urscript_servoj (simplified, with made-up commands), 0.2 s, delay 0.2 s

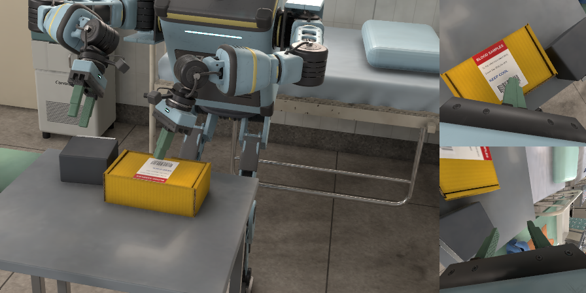R joints 129 38 -92 96 60 -70 -27, 681 -189 176, 67 1 -74, 74 1 67, 60. L joints 122 13 -89 71 85 -70 15, 651 0 99, 28 -26 -92, -69 -72 0, 0. Torso joints 345. Base. Camera 1903 420 762, -88 -19 -44, -24 97 5
right: servoj([2.2579, 0.6699, -1.6072, 1.6782, 1.0427, -1.2222, -0.4677])
right: rq_move(116)
left: servoj([2.1365, 0.2324, -1.5560, 1.2473, 1.4763, -1.2171, 0.2688])
left: rq_move(255)
set_torso([0.345])
set_base([0.000, 0.000, 0.0000])

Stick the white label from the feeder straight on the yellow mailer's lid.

right: servoj([2.2431, 0.6704, -1.6143, 1.6780, 1.0330, -1.2120, -0.4617])
left: servoj([2.1707, 0.3873, -1.5192, 1.3419, 1.5243, -1.2719, 0.2028])
left: rq_move(193)
set_torso([0.352])
